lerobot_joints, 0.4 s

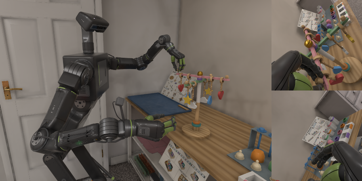R joints -16 39 31 115 93 -34 50, 461 -373 1100, 57 82 0, 82 -57 -8, 30, tips 15 24 125, 24 69 126, 6 69 125, -10 40 66, -22 39 59. L joints 81 42 -45 94 73 -89 1, 553 205 1200, 12 7 -99, -77 63 -5, 9, tips 14 -35 123, 24 -58 125, 6 -60 125, -10 -43 56, -22 -42 51. Torso joints 475. Base. Camera 421 -1015 1383, -12 96 -27, 99 12 0
{"right_j1.pos": -16.5, "right_j2.pos": 38.8, "right_j3.pos": 31.2, "right_j4.pos": 114.7, "right_j5.pos": 93.0, "right_j6.pos": -34.4, "right_j7.pos": 50.4, "right_grip.pos": 31, "right_thumb_x.pos": 15.1, "right_thumb_y.pos": 24.5, "right_thumb_z.pos": 124.5, "right_index_x.pos": 23.7, "right_index_y.pos": 69.4, "right_index_z.pos": 125.6, "right_middle_x.pos": 6.3, "right_middle_y.pos": 69.4, "right_middle_z.pos": 125.3, "right_ring_x.pos": -9.8, "right_ring_y.pos": 40.1, "right_ring_z.pos": 66.0, "right_little_x.pos": -21.7, "right_little_y.pos": 38.9, "right_little_z.pos": 59.5, "left_j1.pos": 80.5, "left_j2.pos": 42.4, "left_j3.pos": -44.6, "left_j4.pos": 93.7, "left_j5.pos": 73.4, "left_j6.pos": -89.4, "left_j7.pos": 1.2, "left_grip.pos": 9, "left_thumb_x.pos": 14.3, "left_thumb_y.pos": -34.9, "left_thumb_z.pos": 123.4, "left_index_x.pos": 23.6, "left_index_y.pos": -57.6, "left_index_z.pos": 124.5, "left_middle_x.pos": 6.3, "left_middle_y.pos": -59.8, "left_middle_z.pos": 124.9, "left_ring_x.pos": -10.0, "left_ring_y.pos": -42.9, "left_ring_z.pos": 55.9, "left_little_x.pos": -21.9, "left_little_y.pos": -41.9, "left_little_z.pos": 50.7, "t1.pos": 475.4, "forward.pos": 0.0, "left.pos": 0.0, "turn_left.pos": 0.0}

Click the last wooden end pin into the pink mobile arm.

{"right_j1.pos": -16.4, "right_j2.pos": 38.8, "right_j3.pos": 31.2, "right_j4.pos": 114.8, "right_j5.pos": 92.9, "right_j6.pos": -34.4, "right_j7.pos": 50.6, "right_grip.pos": 32, "right_thumb_x.pos": 15.3, "right_thumb_y.pos": 24.6, "right_thumb_z.pos": 124.5, "right_index_x.pos": 23.6, "right_index_y.pos": 70.2, "right_index_z.pos": 125.5, "right_middle_x.pos": 6.3, "right_middle_y.pos": 68.9, "right_middle_z.pos": 125.2, "right_ring_x.pos": -9.8, "right_ring_y.pos": 40.3, "right_ring_z.pos": 65.3, "right_little_x.pos": -21.5, "right_little_y.pos": 38.9, "right_little_z.pos": 59.6, "left_j1.pos": 74.1, "left_j2.pos": 49.6, "left_j3.pos": -41.0, "left_j4.pos": 100.2, "left_j5.pos": 77.1, "left_j6.pos": -82.4, "left_j7.pos": 2.0, "left_grip.pos": 0, "left_thumb_x.pos": 14.6, "left_thumb_y.pos": -49.8, "left_thumb_z.pos": 118.0, "left_index_x.pos": 22.7, "left_index_y.pos": -54.3, "left_index_z.pos": 123.4, "left_middle_x.pos": 5.1, "left_middle_y.pos": -47.9, "left_middle_z.pos": 119.2, "left_ring_x.pos": -10.2, "left_ring_y.pos": -43.1, "left_ring_z.pos": 55.9, "left_little_x.pos": -21.6, "left_little_y.pos": -41.9, "left_little_z.pos": 50.6, "t1.pos": 474.9, "forward.pos": -0.1, "left.pos": 0.0, "turn_left.pos": 0.0}
